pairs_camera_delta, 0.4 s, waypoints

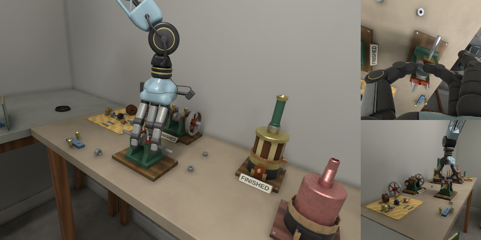R -71 38 651, -10 93 37, -30 32 -90, 12, tips 0 -21 159, 30 94 176, 0 14 160, -30 94 176. Base. Camera 1253, 9 -93 -36

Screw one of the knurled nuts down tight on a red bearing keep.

position x=-1 y=+0 z=+2 rotation rx=-4.0 ry=+37.9 rz=+14.6 grip=-12 thumb thumb_x=+0 thumb_y=+5 thumb_z=-3 index index_x=+0 index_y=+0 index_z=+0 middle middle_x=+0 middle_y=-8 middle_z=-4 ring ring_x=+0 ring_y=+0 ring_z=+0 | base forward=+0 left=+0 turn_left=+0.0
